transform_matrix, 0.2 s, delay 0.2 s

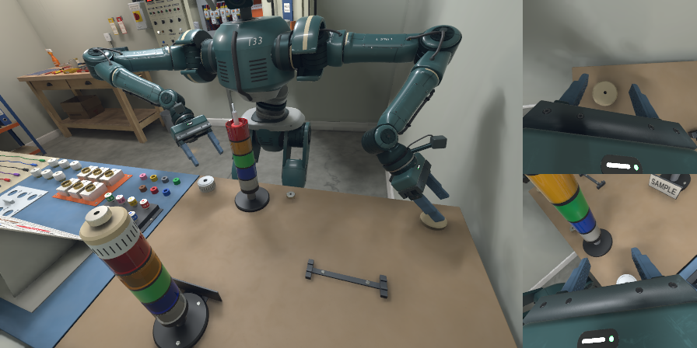R 376 -28 138, 36 66 -66, 87 -49 -1, 74. L 352 582 61, 19 72 -67, 97 -25 0, 74. Base. Camera 857 391 500, -71 -37 -60, -37 92 -13
right matrix: 0.332 0.874 0.356 0.376 0.576 -0.487 0.657 -0.028 0.747 -0.013 -0.665 0.138; gripper: 0.074
left matrix: 0.172 0.967 0.186 0.352 0.644 -0.254 0.722 0.582 0.745 -0.004 -0.667 0.061; gripper: 0.074
base: 0.000 0.000 0.000

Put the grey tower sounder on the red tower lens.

right matrix: 0.339 0.867 0.365 0.379 0.572 -0.498 0.652 -0.069 0.747 -0.013 -0.665 0.074
